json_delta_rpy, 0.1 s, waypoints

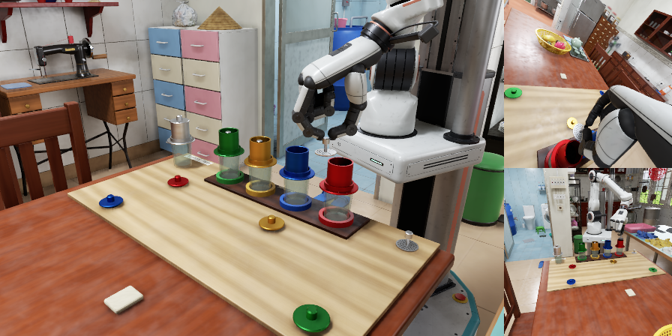R 460 243 946, 5 -1 -100, 92 -39 5, 0, tips 24 52 155, 26 79 157, 9 64 89, -14 60 80, -31 60 73. Camera 902 832 1189, -41 -83 -38, -90 44 -1

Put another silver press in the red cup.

{"arm": {"position": {"x": -31.2, "y": 3.2, "z": 2.5}, "rotation": {"roll": -0.1, "pitch": 0.6, "yaw": 0.5}, "thumb": {"thumb_x": 0.6, "thumb_y": 6.0, "thumb_z": -2.8}, "index": {"index_x": 0.9, "index_y": -5.6, "index_z": -3.0}, "middle": {"middle_x": 0.0, "middle_y": 0.1, "middle_z": -0.2}, "ring": {"ring_x": -0.1, "ring_y": 0.4, "ring_z": -0.5}, "little": {"little_x": 1.0, "little_y": -0.9, "little_z": 0.5}}}
